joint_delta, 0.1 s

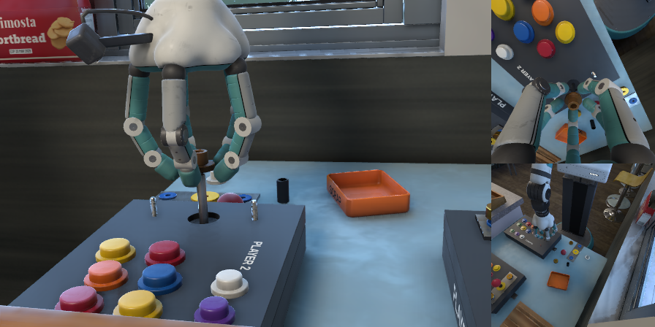R joints 1 40 108 0 32 -78, 564 -9 904, 0 0 -100, 22 98 0, 34, tips 0 -25 147, 24 -7 146, 15 20 147, -15 20 146, -24 -8 147. Torso joints 765. Base. Camera 619 -515 1050, -2 96 -28, 100 1 -5

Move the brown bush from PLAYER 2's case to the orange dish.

R499493502500505501500t500500500i500500501m500500500r500500500l500500500 B500500500
